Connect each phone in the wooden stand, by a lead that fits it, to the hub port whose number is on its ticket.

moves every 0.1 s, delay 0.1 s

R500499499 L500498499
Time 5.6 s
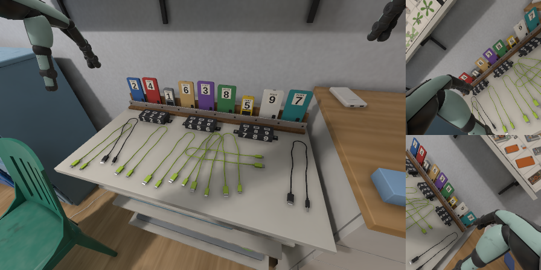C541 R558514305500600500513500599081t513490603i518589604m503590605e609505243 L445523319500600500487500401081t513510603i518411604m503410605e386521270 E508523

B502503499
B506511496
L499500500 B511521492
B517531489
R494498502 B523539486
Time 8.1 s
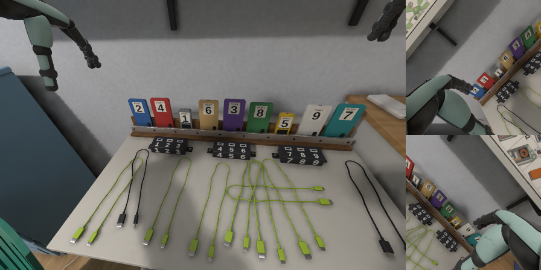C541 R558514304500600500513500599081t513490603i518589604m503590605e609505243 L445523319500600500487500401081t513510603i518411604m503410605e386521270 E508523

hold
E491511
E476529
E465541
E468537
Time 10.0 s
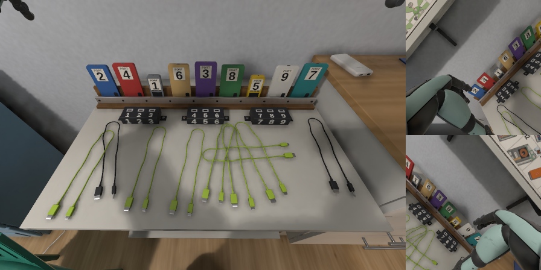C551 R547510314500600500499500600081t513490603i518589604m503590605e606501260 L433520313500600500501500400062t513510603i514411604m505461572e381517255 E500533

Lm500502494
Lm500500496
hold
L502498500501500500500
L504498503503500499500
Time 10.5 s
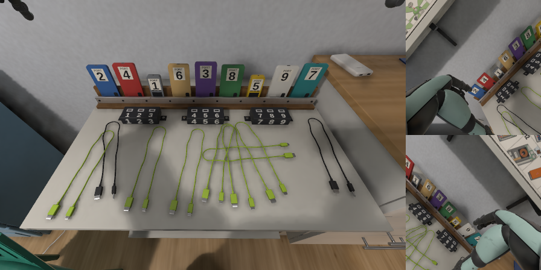C551 R547510314500600500499500600081t513490603i518589604m503590605e606501260 L433520313500600500501500400061t513511603i513411604m505463563e381517255 E500533

L506498507505500498500e501501502
L508497510507501497500e500501501
L510496512509501497500e501500502
L513495515512502497500e501500502
L516493518515503497500e500502502
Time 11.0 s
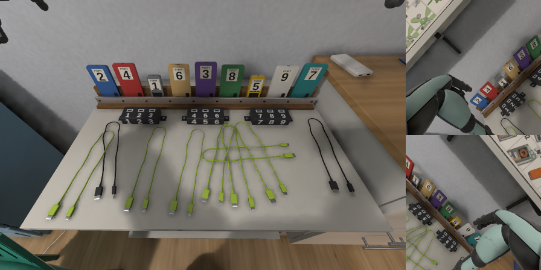C551 R547510314500600500499500600081t513490603i518589604m503590605e606501260 L437519319504599513500513401061t513511603i513411604m505463563e381517256 E500533

L518490519518505497500e501501502
L520486521521508497500e501501502
L523482520524511499500e500501501
L527480517526514501500e501501502
L531477513529517503500e500502502
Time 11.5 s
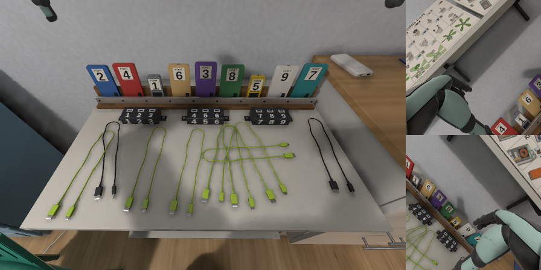C551 R547510314500600500499500600081t513490603i518589604m503590605e606501260 L448512332512588547487548413061t513511603i513411604m505463563e382517256 E500533

L534475508532520505500e500501501
L535475500534522507500e499502500
L533477493535523510500e498503499
L529482487535524514500e496503496
L522489482534524517500e495503493
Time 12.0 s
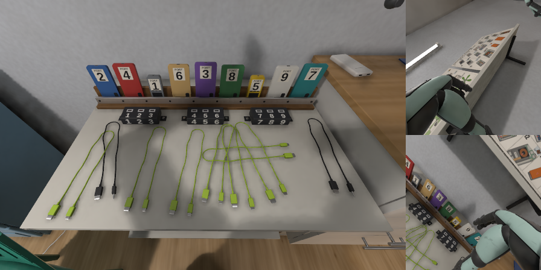C551 R547510314500600500499500600081t513490603i518589604m503590605e606501260 L467498335528550582451581467061t513511603i513412604m505463563e382517256 E500533

L514499480531522520500e493504491
L507512480528520525500e493504490
L503525481526520530500e494502490
L502540481524520535500e496502493
L502555481523521542500e499501498
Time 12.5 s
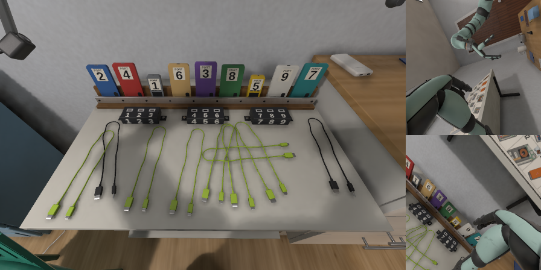C551 R547510314500600500499500600081t513490603i518589604m503590605e606501260 L473504325547521586419548533061t513511603i513412604m505463563e378518250 E500533

L503568481523524547500e503498504
L501575480524529551500e507496511
L496577479525536553500e512492517
L489575479524541553500e515489520
L481568480521544551500e519487522
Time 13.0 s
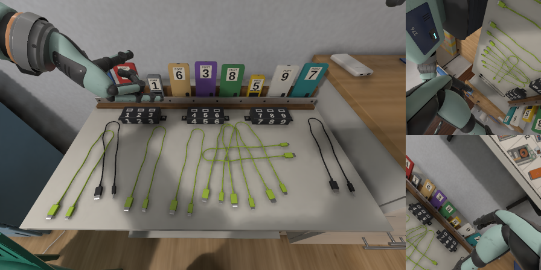C551 R547510314500600500499500600081t513490603i518589604m503590605e606501260 L473544313566535566452452573061t513511603i513412604m505463563e379517252 E500533

L472559483516544549500e521486522
L465547486510543546500e521486520
L461534490505539542500
L459523494501534539500
L461513496499529536500
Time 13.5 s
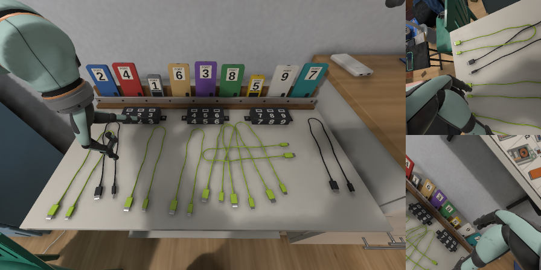C551 R547510314500600500499500600081t513490603i518589604m503590605e606501260 L455573304556579525560441554061t513511603i513412604m505463563e388510261 E500533

L465505497497524532500e519488512
L469500498496520528500e517491511
L474497499496515524500e516491509
L479494499496511519500e514492507
L484494499496508515500e512494506
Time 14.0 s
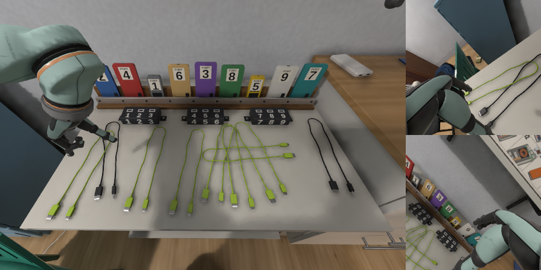C551 R547510314500600500499500600081t513490603i518589604m503590605e606501260 L436576303515599504596485524061t513511603i513412604m505463563e397504266 E500533

L489494499497506511500e510496505
L493496499499504507500e506498503
L497497499500502504500e504499503
L499498499
hold
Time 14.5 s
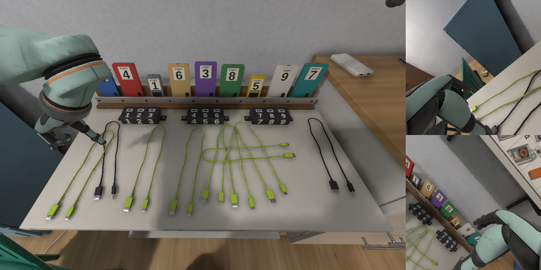C551 R547510314500600500499500600081t513490603i518589604m503590605e606501260 L431574303500600500599500517061t513511603i513412604m505463563e400502266 E500533

hold
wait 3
L500497498
hold
hold
L499500498499500500500i500501500
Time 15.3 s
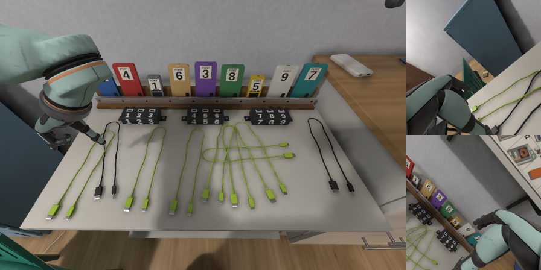C551 R547510314500600500499500600081t513490603i518589604m503590605e606501260 L431574303500600500599500517061t513511603i513412604m505463563e400502266 E500533

L499506496495500498500t500494501i500506501
L499513493491499497500t500491499i499510496
L499519491488500496500t500489495i500511491
L499522489485500496500t500487488i500509488
L499524489484500496500t500489488i500508489
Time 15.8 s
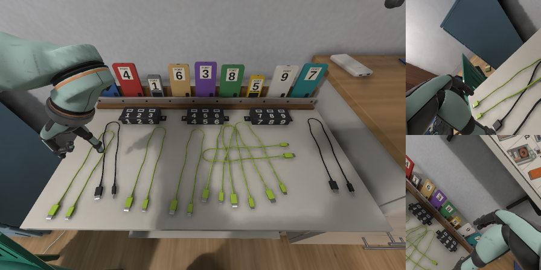C551 R547510314500600500499500600081t513490603i518589604m503590605e606501260 L431579300504599488599498517044t513501603i513425602m505463563e399505269 E500533

L499525489484500495500t501488492i501509494
L499524488485500495500t501489496i501510497
L499522488486500495500t501490498i501505499
L499519490487500496500t500497499i500505500
L500516490489500497500i500503500
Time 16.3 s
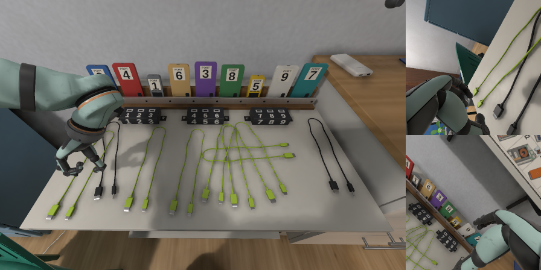C551 R547510314500600500499500600081t513490603i518589604m503590605e606501260 L431593293512590459598495518019t514483591i514438591m505463563e400513275 E500533

L500513491493500497500t500501500
L500509492496500498500t500499500
L500504495t500499500i500502500
Lt500496499i501505498m500500498
L500499499500500500500t500499500i500501500m501500500
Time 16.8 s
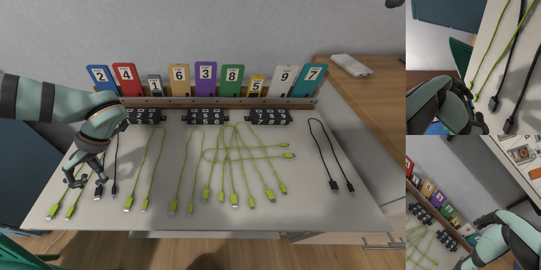C551 R547510314500600500499500600081t513490603i518589604m503590605e606501260 L431600289515584448598494519017t514481590i514441591m505463563e401518278 E500533

Li500498500
L500500499t501499501i500499501m500500501
L500509500t500499500i500502500
L501519500500499500500t500496499i501506499m500500498
L501520500t500499500i500501500m500501500
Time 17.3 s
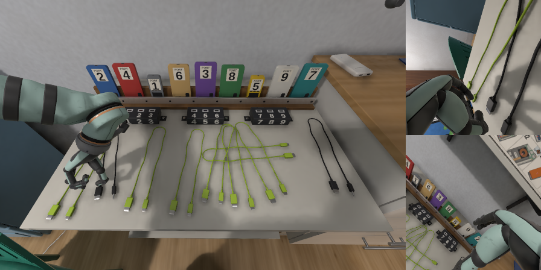C551 R547510314500600500499500600081t513490603i518589604m503590605e606501260 L431602289515584447598494519013t514479591i514443591m505463562e401520279 E500533

L500515500m500500501
L500507499i499497501m500500501
hold
hold
L500500499
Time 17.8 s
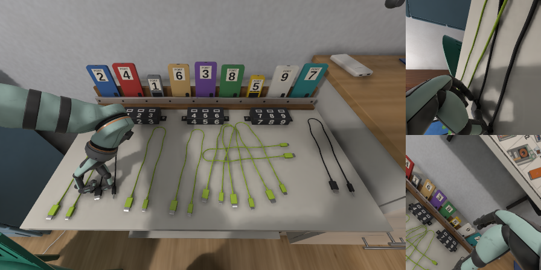C551 R547510314500600500499500600081t513490603i518589604m503590605e606501260 L431609289516583447598494520011t514478590i514444591m505464562e402525281 E500533

Lt501497500i500502501
Lt501495500i501504501
hold
Li500505501
Lt500498500i500505501
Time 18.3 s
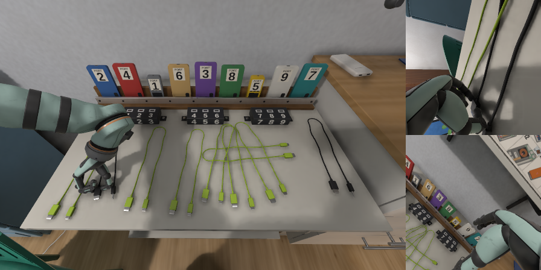C551 R547510314500600500499500600081t513490603i518589604m503590605e606501261 L431609290516584447598494520007t514474591i515446591m505464562e402525281 E500533

Lt500501499i500501499
Lt501497498i501504498m500500498
Lt501492496i502508496m500500497
L500498499t501491496
L500489499503502498500t501491496i501510496m500500497
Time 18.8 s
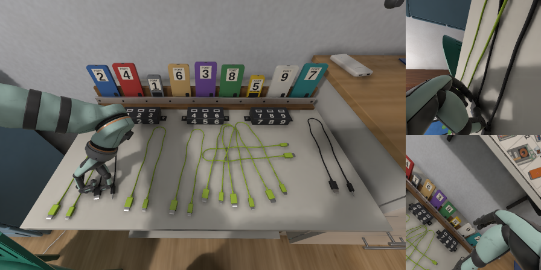C551 R547510314500600500499500600081t513490603i518589604m503590605e606501260 L431609290516584447598494520005t514473590i515448591m505464561e402525281 E500533

L499478500507505496500t501490496i501510496
L498473504513509493500t501491496i501509496m500500497
L497474509517511491500t501490496i502510495
L497477515520513490500m500500497
L496479519521514490500
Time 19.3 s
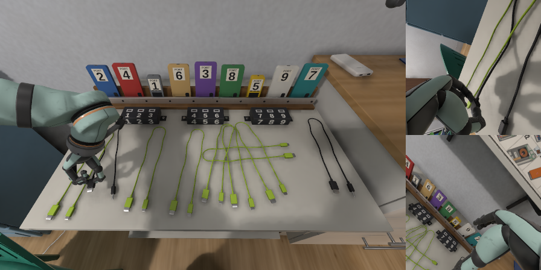C551 R547510314500600500499500600081t513490603i518589604m503590605e606501260 L430599292519590462598482506004t514473590i515449591m505463557e394517272 E500533

L495479520521515492500m500500498
L495480521521515493500t501492496i501508496m500499498
L496482521521514494500t501493496i501507496
L496484522522514495500t501494497i501506497
L495487523523514497500t501493497i501507496
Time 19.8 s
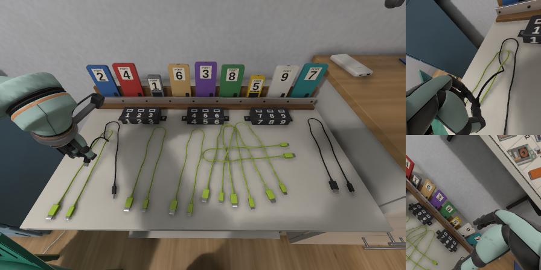C551 R547510314500600500499500600081t513490603i518589604m503590605e606501260 L428589305527596493591472468005t514473590i515449591m505463553e383515257 E500533

L495490525523514498500t501492497i501508496
L495492526523514498500t502491496i502509495
L496493526523513499500t501490495
L496494526522508501500t501489495i502510495
L496496527520501502500
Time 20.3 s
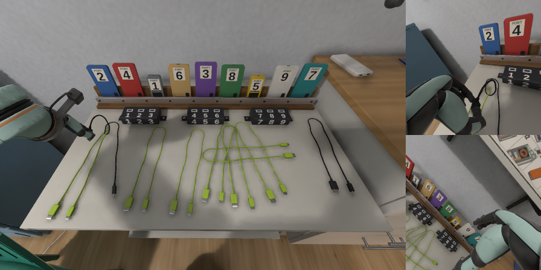C551 R547510314500600500499500600081t513490603i518589604m503590605e606501260 L426584321533591526577490437005t515473590i515449591m505462553e376520247 E500533

L498498527516489501500e512499525
L503501525512480500500e530482542
L506503524511477499500e551462550
L505503522513476499500e559464549
L506506521514476498500e558485547
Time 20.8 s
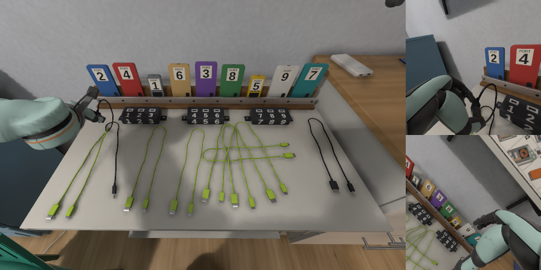C551 R547510314500600500499500600081t513490603i518589604m503590605e606501260 L426584336523580555588506454005t514473590i515449591m505462553e388513261 E500533

L510511520515477496500e553504545
L513515519515479495500e546515540
L514516518514482495500
L513515514510488496500
L511513510505494498500e522516516
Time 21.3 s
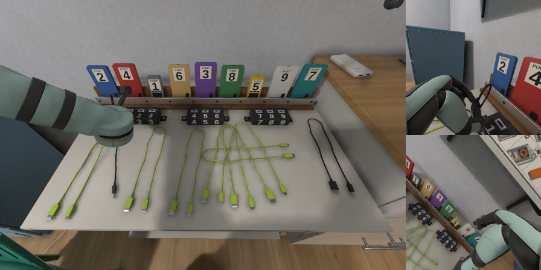C551 R547510314500600500499500600081t513490603i518589604m503590605e606501260 L431590349501561579600506494005t514473590i515449592m505462553e413514283 E500533

L507507506502498499500t501492497i501508496e515508509
Lt501495499i501505498
L500498499501500500500
hold
L499499499
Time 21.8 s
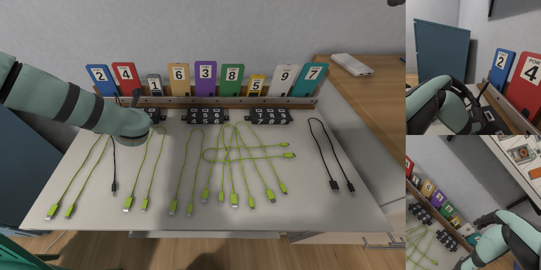C551 R547510314500600500499500600081t513490603i518589604m503590605e606501260 L434593352498557582600504500005t515473591i515449592m505462553e419517287 E500533

hold
hold
hold
hold
L500498509502500500500
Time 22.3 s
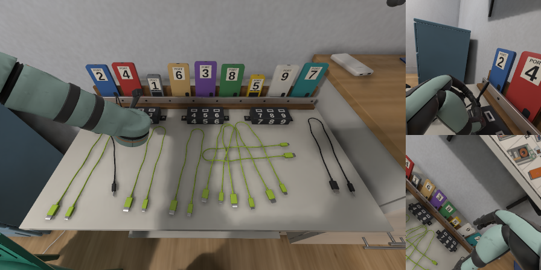C551 R547510314500600500499500600081t513490603i518589604m503590605e606501260 L434593352498556583600504500005t515473591i516449592m505462553e419517287 E500533

L501499519504500500500
L501502520505500500500t501495498i501506497
L500503516504501499500t501494497i501507496
L499501508t501492497i501508496
L499499501501500500500t501494497i501507496
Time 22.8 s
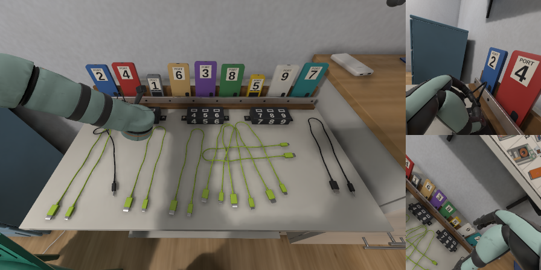C551 R547510314500600500499500600081t513490603i518589604m503590605e606501260 L434594360498552586600504500005t515473591i516449592m505462553e421522289 E500533

L500498498501500500500t500495498i500505497
hold
hold
hold
L500499498
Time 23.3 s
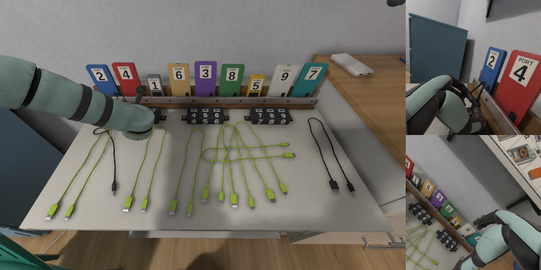C551 R547510314500600500499500600081t513490603i518589604m503590605e606501260 L434595361499551586600503500005t515474591i515449592m505462553e421522289 E500533

L500500497
L500501498
L500502499
L500502499
L499501500
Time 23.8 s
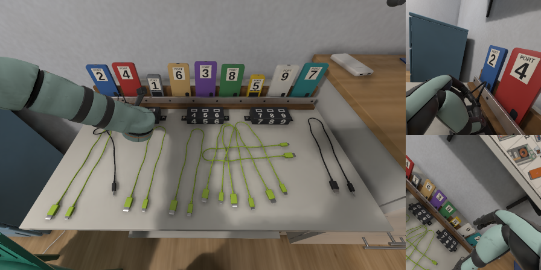C551 R547510314500600500499500600081t513490603i518589604m503590605e606501260 L434596361499551586600503500005t515474591i515449592m505462553e421523290 E500533

L499501500
L499501500
Li501506497
Lt500493498i501507497
Lt500492497i501508496
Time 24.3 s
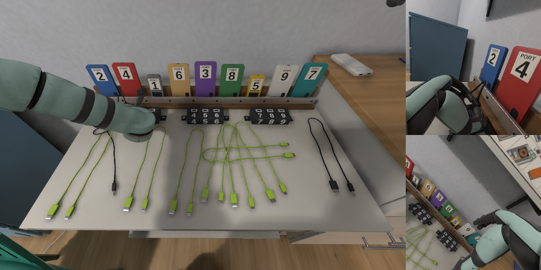C551 R547510314500600500499500600081t513490603i518589604m503590605e606501260 L434597361499551586600503500005t515474591i515449591m505462553e421524290 E500533

L500500499t501490496i502510495
L500502499t501485493i503514492
L500506500t502483491i504516490
L500508500
L500508500t500483491
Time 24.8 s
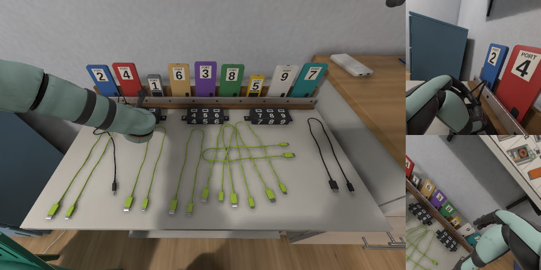C551 R547510314500600500499500600081t513490603i518589604m503590605e606501261 L434598362498550586600504500005t517473590i515449591m505462553e422525291 E500533

L500506500i504517490
L500505500
L500505500
L500505499
L500505499
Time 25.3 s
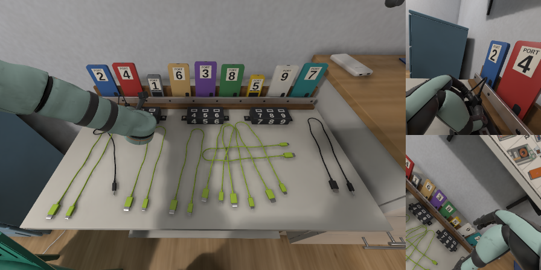C551 R547510314500600500499500600081t513490603i518589604m503590605e605501261 L434599361499550586600503500005t518473590i515449591m505462553e422526291 E500533

L500505500
L500505500
L500504499
hold
L500504500
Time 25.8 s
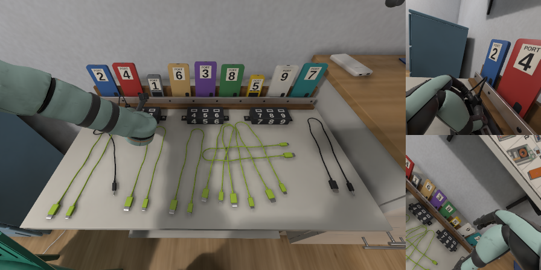C551 R547510314500600500499500600081t513490603i518589604m503590605e605501261 L434600362499550586600504499005t518473591i515449591m505462553e423526292 E500533

hold
Lt498483491
L499499500t499485492i503516491
L499500500t498493497i501508497
L500501500t501500500i499500500
Lt500501500i499499500e506502502
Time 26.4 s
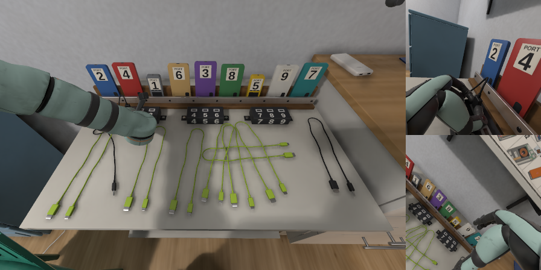C551 R547510314500600500499500600081t513490603i518589604m503590605e605501260 L434600361499551586600504500005t518473591i515449591m505462553e423526291 E500533

L500501499t500502500i500498500
L499498491t500503501i500498500
L499495480499500500500t499504500i499496500
L498488469492500500500t498505500i499494500m500500502
L496481461482500500500t497503499m500500505
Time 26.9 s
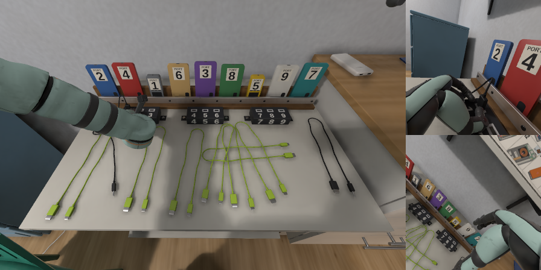C551 R547510314500600500499500600081t513490603i518589604m503590605e606501260 L434600357499551586600504499010t518477591i515446592m505463553e423523290 E500533

L493478458476500501500m500500505
L490479458474501501500t498501500m500500505
L487480460473501500500m500500504
L485480461472500500500m500501504e473479472
L484482460472500500500e469491474
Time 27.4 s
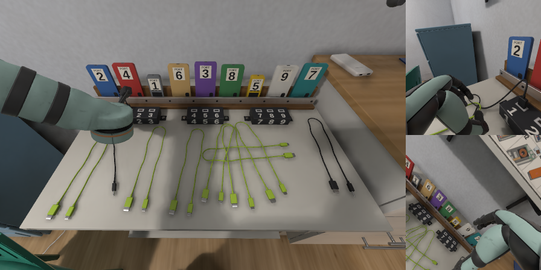C551 R547510314500600500499500600081t513490603i518589604m503590605e606501260 L430592337499579562600504497015t515480590i514441592m505463559e411506278 E500533

L484484460472501500500e468501477
L483490460472501500500e471507481
L484498460472501500500e478510487
L484506460472501500500e483512492
L484511460472501500500e486514496
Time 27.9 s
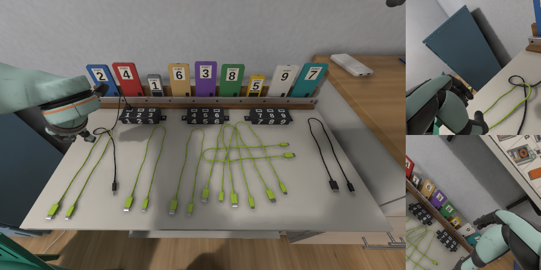C551 R547510314500600500499500600081t513490603i518589604m503590605e606501260 L421585312500600510600501493015t514480591i514441592m505464562e395505265 E500533

L484514460472501500500e487515498
L484515460472501499500e490516500
L485516461474501499500e492515501
L486517464476501500500e493516503
L489517471483500500500
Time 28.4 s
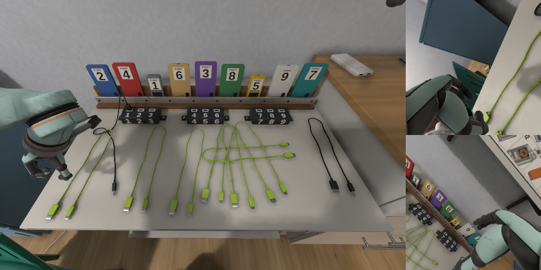C551 R547510314500600500499500600081t513490603i518589604m503590605e606501260 L412593289501592460600496491015t514480591i514441592m505464562e388513262 E500533

L492516479491500500500
L496510487
hold
hold
hold
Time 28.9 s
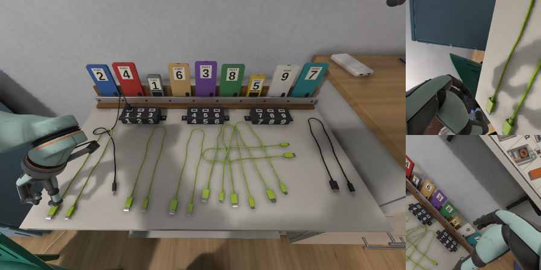C551 R547510314500600500499500600081t513490603i518589604m503590605e606501260 L409600278500584445599494492015t514480591i514441592m505464562e385518262 E500533

hold
L500509499500499499500t500499500i500501500
L500519499t500498499i500502499
L500519499500499500500t500495498i501505498m500500498
L500514499t500499500i500501500m500499500
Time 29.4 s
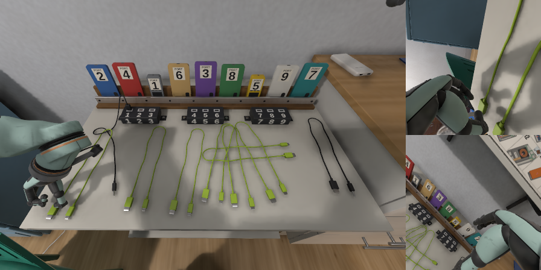C551 R547510314500600500499500600081t513490603i518589604m503590605e606501260 L409605278501583445600493493014t514479590i514442591m505464562e385521264 E500533

L500507499t500497499i500503499m500500499
Lt500501501i500500501m500500501
Li500499502
L500499499i500498502
Lt500498501i500501502
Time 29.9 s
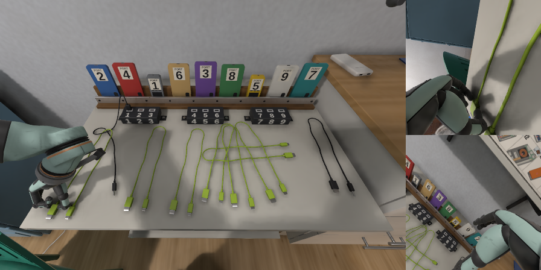C551 R547510314500600500499500600081t513490603i518589604m503590605e606501260 L409609279501584445600494493010t514477590i515445590m505464562e386523266 E500533

Lt500495500i500504501
hold
Li500504501
Lt500501500i500500501
Lt500499498i500503499m500500499
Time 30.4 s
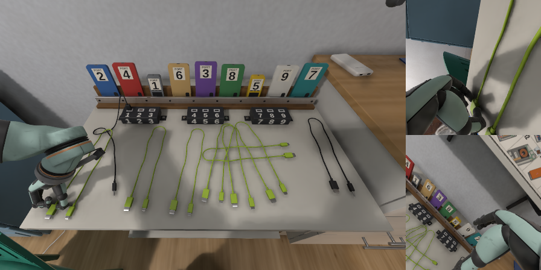C551 R547510314500600500499500600081t513490603i518589604m503590605e606501260 L408609279501584445600494493006t514474591i515447591m505464562e386523266 E500533

Lt501494497i501507497m500500497
Lt501491496i502509496
L501497499m500500497
L501486500503499501500t501491496i501509496m500500497
L503473502507497503500t501492497i501508497
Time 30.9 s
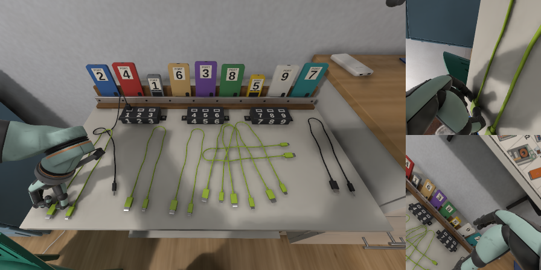C551 R547510314500600500499500600081t513490603i518589604m503590605e606501260 L409608278501584446600494493004t514473590i516448591m505463559e386523266 E500533

L510469511513494507500t501493497i501507497m500500497
L518470522519491510500t501492496i501508496
L523472530522490510500t501491496i502509496m500500498
L526475534523489510500i502510495m500500498
L526477534524488509500t501490495
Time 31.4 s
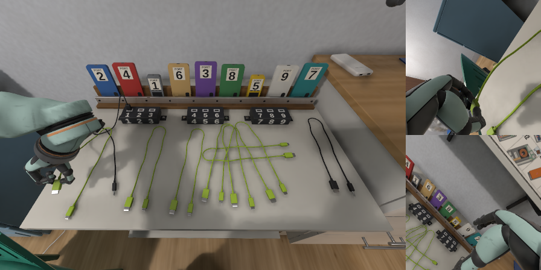C551 R547510314500600500499500600081t513490603i518589604m503590605e606501260 L417593291494597475599509509004t515473590i515449591m506463555e390515266 E500533

L525479534525489508500m500499498
L525483535525489506500
L525487537525489505500
L524491539526489504500
L523494541526490503500
